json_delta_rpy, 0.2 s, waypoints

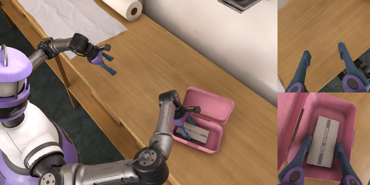R 615 -378 25, 25 -51 -82, -90 -44 0, 68. L 522 88 136, 55 -28 -79, -46 -89 0, 82. Camera 116 -606 970, 39 46 -80, 77 -64 0

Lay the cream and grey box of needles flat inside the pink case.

{"right": {"position": {"x": -0.5, "y": 0.3, "z": -0.1}, "grip": 0.82}, "left": {"position": {"x": 0.1, "y": 0.1, "z": 0.0}}}
